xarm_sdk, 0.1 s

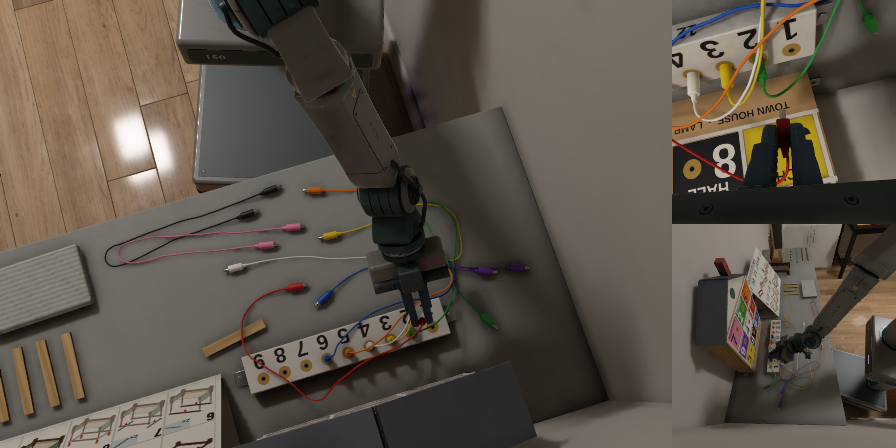R 613 285 122, 70 27 -66, -25 96 13, 10. Camera 726 166 1309, -21 -1 -98, -3 100 -1
arm.set_servo_cartesian([612.9, 285.2, 121.5, 168.8, 47.9, -173.8])
arm.set_gripper_position(80)

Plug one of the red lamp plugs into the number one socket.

arm.set_servo_cartesian([622.9, 311.5, 96.0, 177.8, 55.3, -164.0])
arm.set_gripper_position(0)
